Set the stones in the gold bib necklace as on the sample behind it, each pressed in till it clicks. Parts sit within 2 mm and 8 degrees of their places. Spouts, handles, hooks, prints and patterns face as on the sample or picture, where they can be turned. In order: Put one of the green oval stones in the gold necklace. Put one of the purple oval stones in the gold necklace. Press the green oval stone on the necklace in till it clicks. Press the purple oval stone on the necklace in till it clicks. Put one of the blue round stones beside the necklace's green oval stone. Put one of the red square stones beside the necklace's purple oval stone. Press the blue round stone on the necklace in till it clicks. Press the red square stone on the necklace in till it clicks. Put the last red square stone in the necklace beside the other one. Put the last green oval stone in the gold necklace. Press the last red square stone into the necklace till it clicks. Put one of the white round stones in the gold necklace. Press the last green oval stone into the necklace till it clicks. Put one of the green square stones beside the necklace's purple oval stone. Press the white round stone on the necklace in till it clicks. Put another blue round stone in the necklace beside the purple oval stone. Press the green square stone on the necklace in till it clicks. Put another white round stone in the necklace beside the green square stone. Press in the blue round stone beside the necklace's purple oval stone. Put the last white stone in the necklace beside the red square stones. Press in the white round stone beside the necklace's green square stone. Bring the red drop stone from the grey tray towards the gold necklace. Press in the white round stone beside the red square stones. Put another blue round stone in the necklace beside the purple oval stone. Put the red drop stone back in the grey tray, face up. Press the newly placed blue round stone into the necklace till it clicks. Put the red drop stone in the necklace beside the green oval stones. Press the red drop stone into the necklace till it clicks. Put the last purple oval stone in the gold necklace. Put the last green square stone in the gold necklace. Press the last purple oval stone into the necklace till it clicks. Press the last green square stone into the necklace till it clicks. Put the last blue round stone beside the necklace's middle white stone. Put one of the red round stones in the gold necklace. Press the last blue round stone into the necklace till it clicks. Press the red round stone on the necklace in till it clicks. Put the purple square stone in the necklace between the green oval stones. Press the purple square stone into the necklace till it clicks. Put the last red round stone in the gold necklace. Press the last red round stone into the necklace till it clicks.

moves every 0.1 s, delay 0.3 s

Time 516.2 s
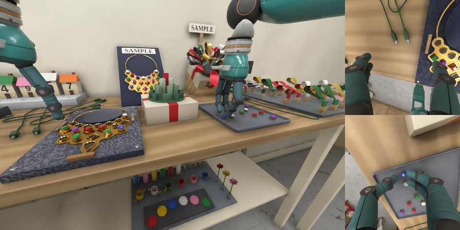C523 R538531334500600500494500600017t500482645i512516647m488516647e605468299 L420518303475597492592526529126t500575646i512426647m488426647e387446252 E484523

R499503499t500497500i500503500m500503500
R499507499
R499508499t500498500
R500507500
R500506500
R500505500
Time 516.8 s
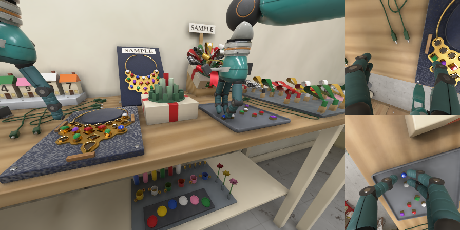C523 R538533334500600500494500600020t500480645i512518647m488518647e605469299 L420518303475597492592526529126t500575646i512426647m488426647e387446252 E484523

hold
hold
Rt500504500i500495500m500495500 L500503502
R499501500t500505500m500494500 L500505503
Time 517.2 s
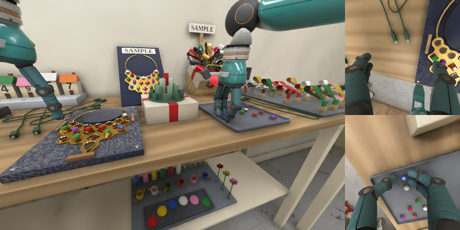C523 R538535334500600500494500600022t500480645i512519647m488519647e604470300 L420518303475597492592526529126t500575646i512426647m488426647e387446252 E484523

Ri500495500 L500507502
Rt500505500i500495500m500494500 L500508501
Rt500505500i500495500m500494500 L500509500
Rt500505500i500495500m500494500 L500509500
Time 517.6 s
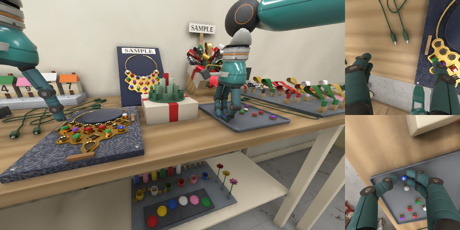C523 R538535334500600500494500600017t500482645i512516647m488516647e604470300 L420519304475597492592526529126t500575646i512426647m488426647e388447253 E484523

Rt500505500i500494500m500494500 L500506500
Rt500499500i500494500m500499500 L500504500
Rt500502499i500499499m500497499
R500501499499500500500t500503498
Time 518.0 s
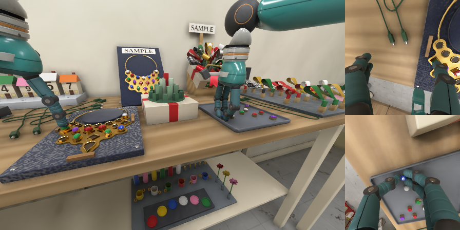C523 R538535334500600501494499600005t500488646i512510647m488511647e604470300 L420523304475597492592526529126t500576646i512426647m488426647e388449254 E484523

Rt500505499i500500499m500496499
R500501500 Lt500499500
Ri500498500
hold
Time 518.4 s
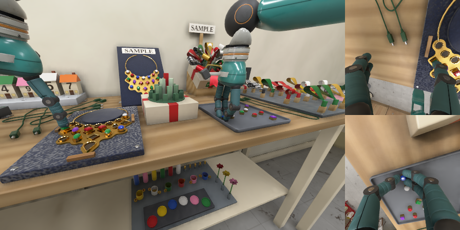C523 R538535333500600500494500600004t500488646i512508646m488510647e604470300 L420523304476597493592525529126t500576646i512426647m488426647e387449253 E484523

R500500500 L499504500
R499492500 L498514499
R496484498 L496523498
R483479490500501500500 L496522497t500498501
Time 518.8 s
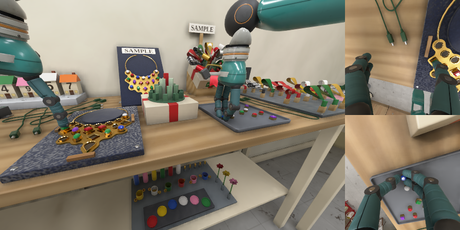C523 R538535334500600500494500600004t500488646i512508647m488510647e604470300 L420524304476597493592525529126t500576645i512426647m488426647e387449253 E484523

R468480483500502500500 L497519498
R457484481500503500500e473497516 L498510499e507500509
R452490480500503500500 L499500499t500497502e509495509
R450495481499503500500 L499486497e508490506
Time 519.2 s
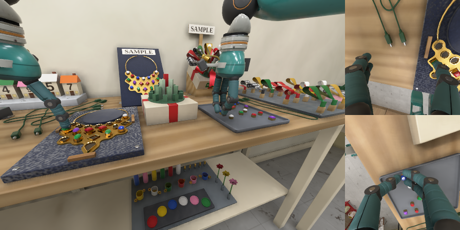C523 R533529330500600500495500600004t500489646i512508647m488510648e603469301 L419526305480598496593520530126t500576644i512426647m488426647e385450252 E484523

R449497483499503500500 L496474494t500497502e503485498
R448498484500503500500 L489472490t500499501
R448500484 L481481485t500501499
R448502484500502501500 L471490480
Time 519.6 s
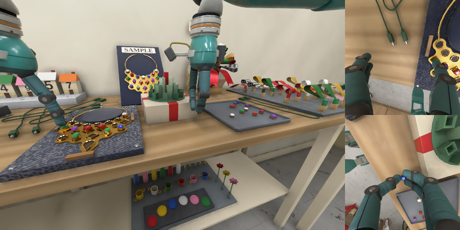C523 R512524321500600499499501600003t500489646i512508647m488510648e588469308 L419521303478597493593523529126t500574646i512426647m488426647e386448252 E484523

R448502484500503501500 L465496476
R448502485500503500500 L464499474
R449502485500502500500 L466500476
R449503485500502501500e450499495 L472500480
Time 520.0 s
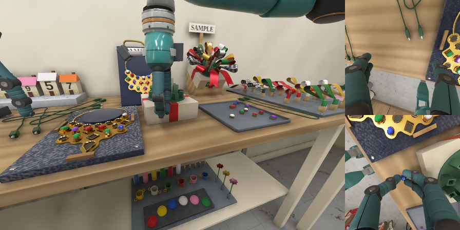C523 R490524314500600500503500600003t500489646i512508647m488510648e567471313 L409514296475597493592526529126t500574646i512426647m488426647e381443244 E484523

R448503486500503501500 L478501485
R449503487500503500500 L485501490e495498485
R452502487500502500500 L490500494e498496491
R459503488500502501500 L496500497
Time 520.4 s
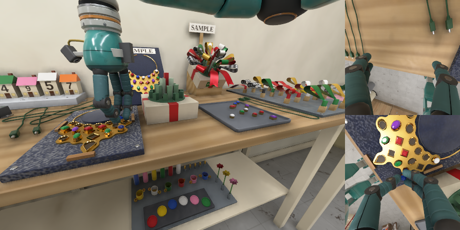C523 R470525308500600500506500600003t500489646i512508647m488510648e544472312 L397514287475597493592526529126t500575645i512426647m488426647e374443229 E484523

R468504491
R479504495501501501500
R488504497
R495503499 L500500500
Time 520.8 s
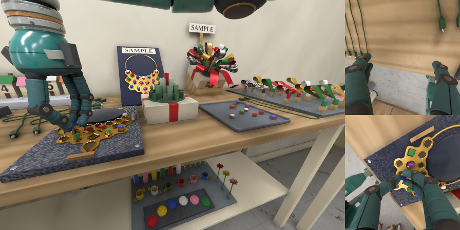C523 R447526302500600499510501599003t500489646i512508647m488510648e524471306 L392514284475597492592526529126t500575645i512426647m488426647e372442224 E484523

R499502500
R500501500
hold
hold
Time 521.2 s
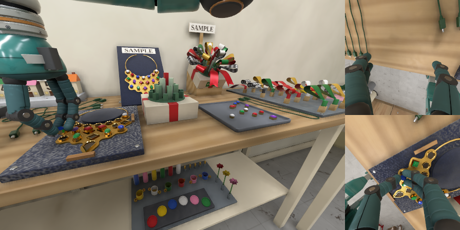C523 R443528301500600500511500599003t500489646i512508647m488510648e518472303 L392514284475597492592526529126t500575645i512426647m488426647e372442224 E484523

R500503500
R501506499
R501507499
R500506500i500499500m500495498
R500505500
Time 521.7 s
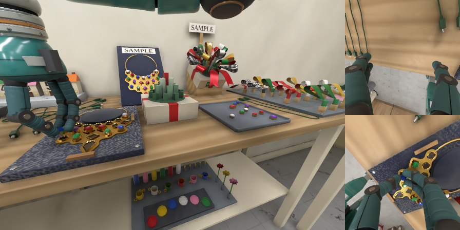C523 R443529301500600500511500599003t500489646i512508647m488510648e518472303 L392514284475597492592526529126t500575645i512426647m488426647e372442224 E484523

R500504500
R500503500
hold
hold
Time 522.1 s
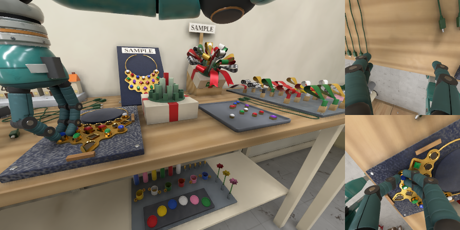C523 R443531301500600500511500599003t500488646i512508647m488510647e518474303 L392514284475597492592526529126t500575645i512426647m488426647e372442224 E484523

Rt500502499m500498499
Rt500501500m500501500
Rt500499500i500502500m500502500
Rt500497500i500503500m500503500
Rt500496500i500505500m500504500
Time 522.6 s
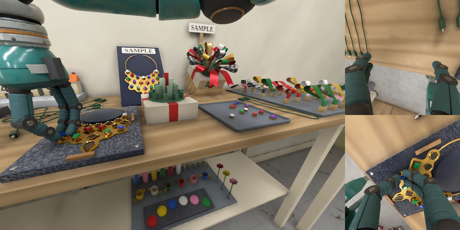C523 R443531301499600500511500599004t500488646i512507647m488510647e518474303 L392514284475597492592526529126t500575645i512426647m488426647e372442224 E484523

Rt500495500i500508501m500505500
Rt500498499i500509501m500503499
Rt500500499i500505500
Ri500501500m500501500
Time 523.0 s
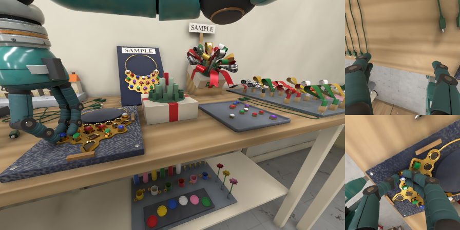C523 R443531301500600500511500599008t500485646i512508646m488512647e518474303 L392514284475597492592526529126t500575645i512426647m488426647e372442224 E484523

Rt500501500i500499500
R501496500 L505500501
R503490500 L513500504
R514487503 L525500509
R531490508 L538501513
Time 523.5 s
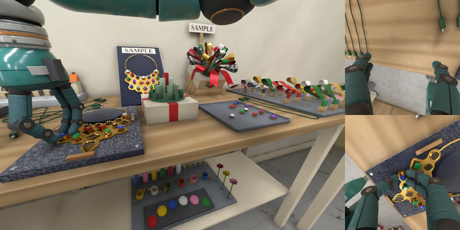C523 R443531301500600500511500599014t500484646i512515647m488515646e518474303 L392514284475597492592526529126t500575645i512426647m488426647e372442224 E484523

R545494511e542497519 L546501516
R550497512e548497518 L549501517
R550497512 L545503515
R550498512 L536506512
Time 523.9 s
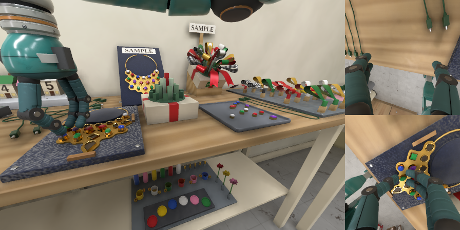C523 R450527302500600500511500599014t500484646i512515647m488515647e525473306 L403514287475597492592526529126t500575645i512426647m488426647e375443233 E484523

R550497513 L525508508e515501520
R550498513 L514509504
R550499513 L506506502
R549499514 L502504501
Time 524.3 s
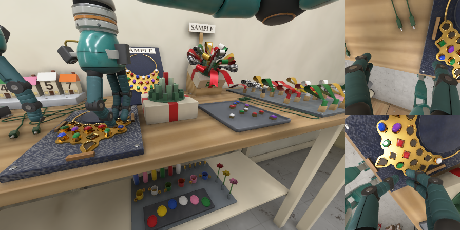C523 R471525307499600500511500599014t500484646i512515647m488515647e546472313 L421515294475596492592526529126t500575645i512426647m488426647e384443248 E484523

R549499515e547494493
R549499516e547492490
R549500517
R550502516
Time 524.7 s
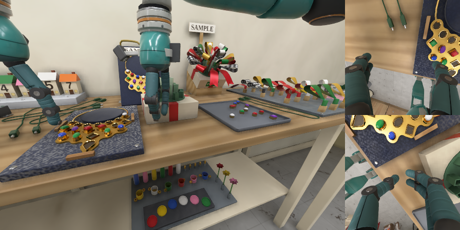C523 R491525313499600500511500599014t500484646i512515647m488515647e568472313 L425517295475596492592526529126t500575645i512426647m488426647e387444251 E484523

R549501518500500499500
R548502520
R546504521
R544506522
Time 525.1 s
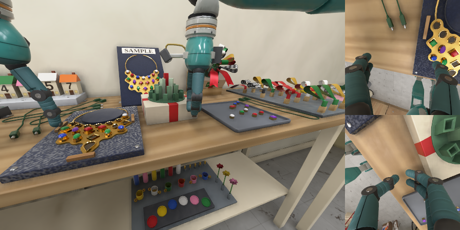C523 R515525321499600500511500599014t500484646i512515647m488515647e589470308 L425518295475597492592526529126t500575645i512426647m488426647e387444251 E484523

R538508520
R530509517
R520509512e510497493
R512509507
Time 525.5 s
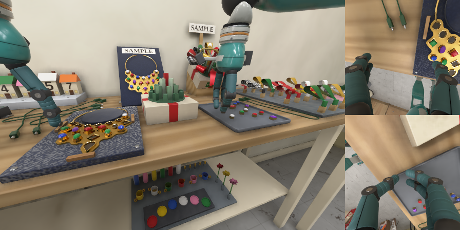C523 R535527330500600500511500599014t500484646i512515647m488515647e604467300 L425518295475597492592526529126t500575645i512426647m488426647e387444251 E484523

R505506504
R502503502
R500502500
hold
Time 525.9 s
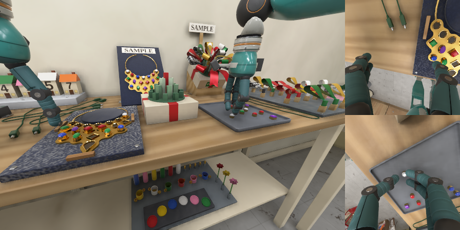C523 R545530335500600500511500599014t500484646i512515647m488515647e609466297 L425518295475597492592526529126t500575645i512426647m488426647e387444251 E484523

hold
hold
R499503498t500496500i500504500m500504500
R497506497
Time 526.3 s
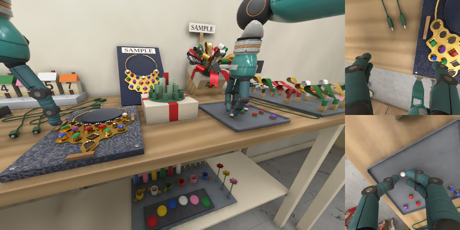C523 R545531336500600500511500599014t500484646i512515647m488515647e609467297 L425518295475597492592526529126t500575645i512426647m488426647e387444251 E484523

R498508497i500504500
R499507499
R500506500
R500504501
hold
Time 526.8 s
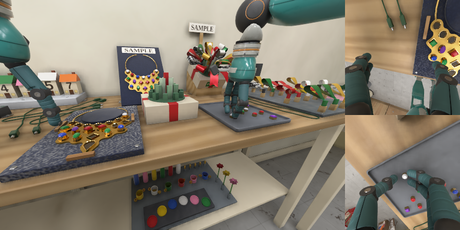C523 R544533335500600500511500599020t500481646i512518647m488518647e608468297 L425518295475597492592526529126t500575645i512426647m488426647e387444251 E484523

R500502500
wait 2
R501501500t500505500i500495500m500495500 L499503501
L499506502
Rt500506500i500495500m500495500 L499508502
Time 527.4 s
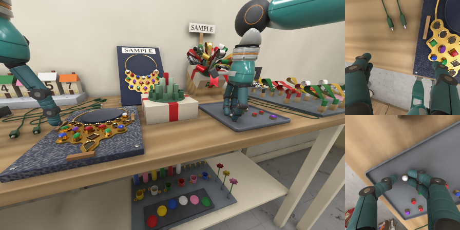C523 R544535335500600500511500599022t500480646i512519647m488519647e608468297 L425518295475597492592526529126t500575645i512426647m488426647e387444251 E484523

Rt500506500i500495500m500494500 L500508501
Rt500505500i500495500m500495500 L500508500
Rt500505500i500495500m500494500 L500508500
Rt500505500i500495500m500494500 L500507500
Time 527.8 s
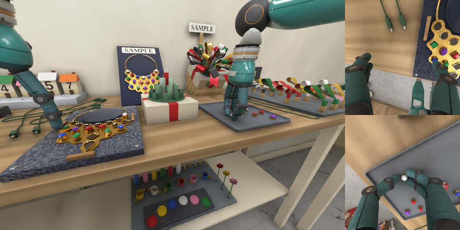C523 R545535335500600500511500599013t500485646i512515647m488515647e608468297 L425520296475597492592526529126t500575645i512426647m488426647e387445252 E484523

Rt500501500i500499500m500494500 L500504500
Rt500503499i500498499m500498499 L499503500
Rt500504498i500497498 Lt500500501
Rt500504498
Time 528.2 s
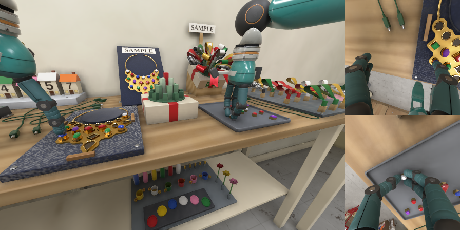C523 R545535335500600500511500599004t500489646i512510647m488509648e608468297 L425523296475597493592526529126t500575645i512426647m488426647e387447252 E484523

Ri500498499 Lt500499501
Rm500498499
R500499500 L500504499
R500492500 L498514499
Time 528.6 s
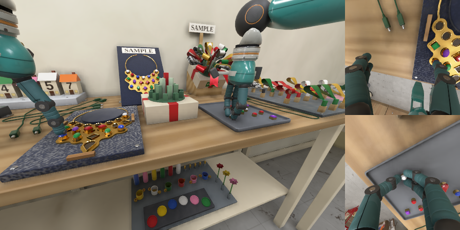C523 R545535335500600500511500599003t500489646i512510647m488509647e608468297 L425523296476597493592525529126t500576646i512426647m488426647e386447252 E484523

R496483499 L496523498
R481478494 L496523498
R465478490 L497520498
R454481488 L498511499
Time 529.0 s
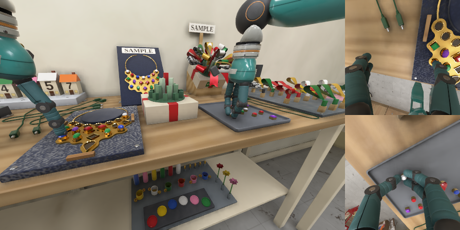C523 R545534335500600500511500599003t500489646i512510647m488509647e608468297 L425524296477597494592524529126t500575646i512426647m488426647e386447252 E484523

R450485488 L499501499
R448488488e460499521 L498487499
R447489489 L494475499
R447491489 L483472502
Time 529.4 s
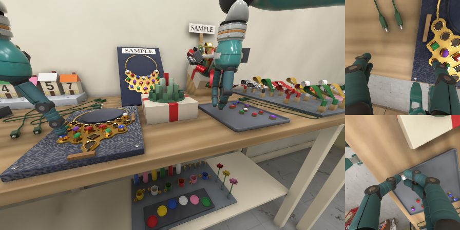C523 R529524329500600500511500599003t500489646i512510647m488509647e601467302 L425525296481598495594520530126t500575645i512426647m488426647e384448250 E484523

R447494490 L471480504
R446495492 L458490506e488494481
R446496492 L449496508
R446499492 L446499508
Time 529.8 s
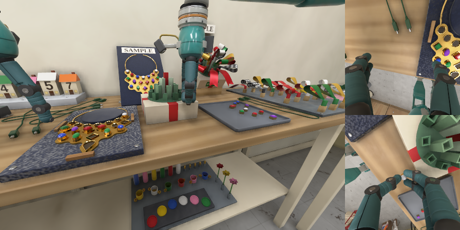C523 R506520324500600500511500599003t500489646i512510647m488509647e582467310 L419515296476597493592525529126t500575646i512426647m488426647e384444248 E484523

R446502493 L448501507
R446504495500500501500 L455501506
R447507496e449499493 L464500505
R447510497 L476500503
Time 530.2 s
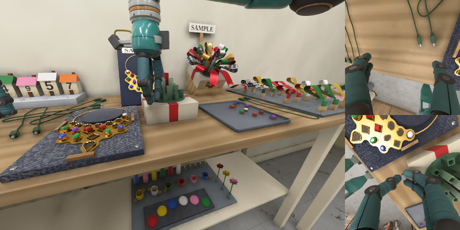C523 R486518321501600500511500599003t500489646i512510647m488509647e559468314 L401514299476597492592526529126t500575646i512426647m488426647e379444240 E484523

R447510498 L486500502
R448511498 L493501501
R451510498
R458509498
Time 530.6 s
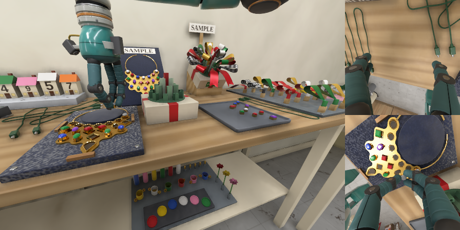C523 R459522319500600500511500599003t500489646i512510647m488509647e536468311 L384514301476597492592525529126t500575646i512426647m488426647e376445236 E484523

R466508499
R478507500
R488506500
R495505501
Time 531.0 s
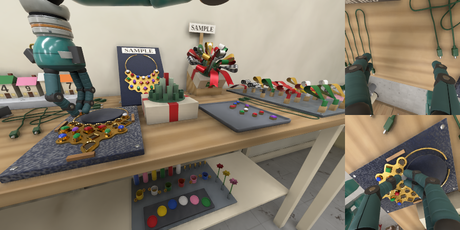C523 R439526318500600500511500599003t500489646i512510647m488509647e513469300 L383514301476597492592526529126t500575646i512426647m488426647e376445235 E484523

hold
hold
hold
hold
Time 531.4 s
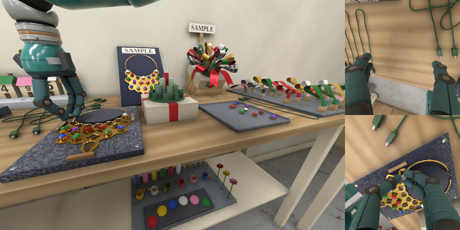C523 R434528318500600500511500599003t500489646i512510647m488509647e505470294 L383514301475597492592526529126t500575646i512426647m488426647e376445235 E484523

hold
R501503499
R501506499
R501507500
R500506500
R499504500
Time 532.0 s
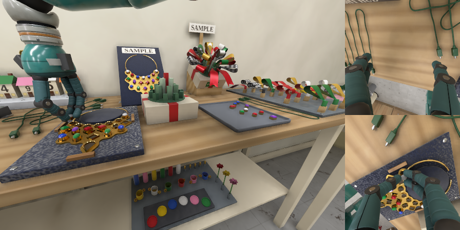C523 R434529318500600500511500599003t500489646i512510647m488509647e505470294 L383514301476597492592526529126t500575646i512426647m488426647e376445235 E484523

R499502500
R500501500
hold
hold
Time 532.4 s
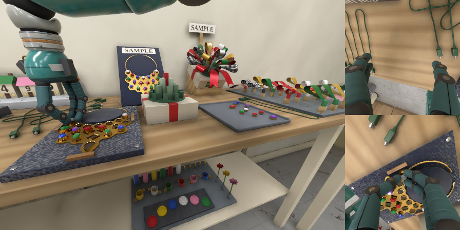C523 R434531318500600500511500599003t500489646i512510647m488509647e505471294 L383514301476597492592526529126t500575646i512426647m488426647e376445235 E484523

Rt500502499i500499500m500499499
Rt500501500i500500501m500499500
Rt500498500i500502500m500502500
Rt500497500i500503500m500503500
Rt500496500i500505500m500505500
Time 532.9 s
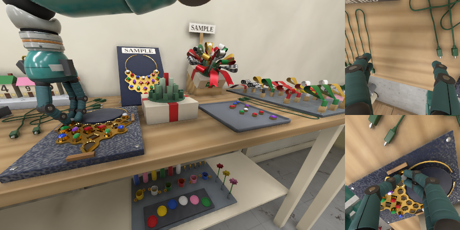C523 R434531318500600500511500599004t500489646i512510647m488510647e505471294 L383514301476597492592526529126t500575646i512426647m488426647e376445235 E484523

Rm500504500
Rt500498500i500502500m500503500
hold
R501496500 L505500502
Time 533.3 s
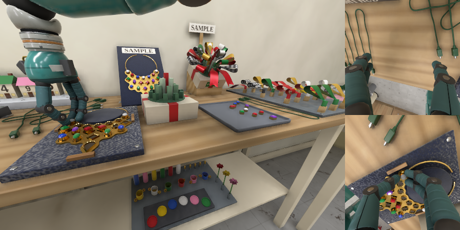C523 R434531318500600500511500599011t500486646i512513647m488513647e506472294 L383514301476597492592526529126t500575646i512426647m488426647e376445235 E484523

R503488500 L513500505
R514483501 L526500509
R532484503e538493528 L539500513e515497523
R546487504e552495532 L547501516e519497528
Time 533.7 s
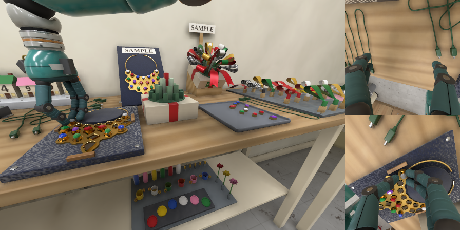C523 R435530318500600500511500599013t500484646i512514647m488515647e506471294 L385514301476597492592526529126t500575646i512426647m488426647e376445236 E484523

R552489504e555497528 L550501517e522499530
R553490503 L545503515
R553490502 L537506512
R552490502 L526508508
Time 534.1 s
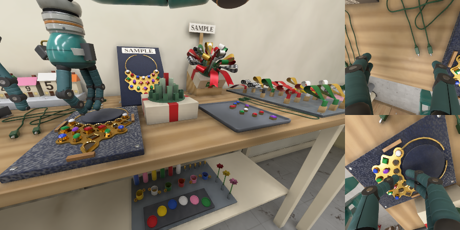C523 R449523319499600501511500599013t500484646i512514647m488515647e520469304 L402514307475597492592526529126t500575646i512426647m488426647e382445245 E484523

R552492503 L514509504
R552493505 L506507502
R553494506e550495502 L502504501
R552496508e550494498
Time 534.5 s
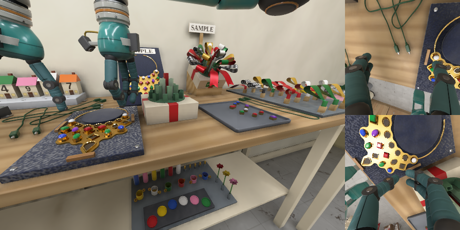C523 R473519320499600500511500599013t500484646i512514647m488515647e544468312 L416517312475597492592526529126t500575646i512426647m488426647e390446255 E484523

R552499510
R552500513
R552503515
R550504517
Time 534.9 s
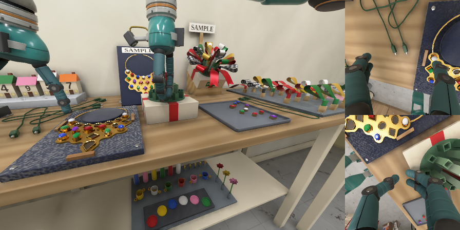C523 R496517324499600500511500599013t500484646i512514647m488515647e567467313 L417518313475597492592526529126t500575646i512426647m488426647e391447257 E484523

R549506518
R549508519
R549509520e532495483
R548510521e529495483
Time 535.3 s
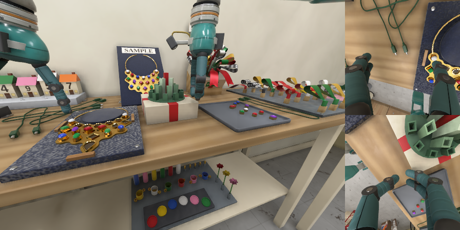C523 R515518329499600500511500599013t500484646i512514647m488515647e587466309 L417518313475597492592526529126t500575646i512426647m488426647e391447257 E484523

R547511522e525497484
R546513521
R546512520
R541513518501500499500
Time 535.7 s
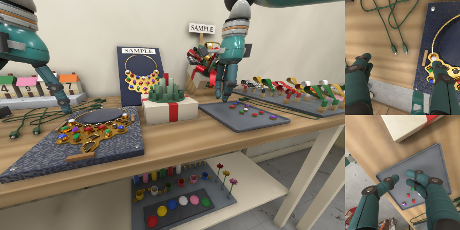C523 R539522339499600499511501599013t500484646i512514647m488515647e602465301 L417518313475597492592526529126t500575646i512426647m488426647e391447257 E484523

R534512515
R523511510
R513509506
R506507502
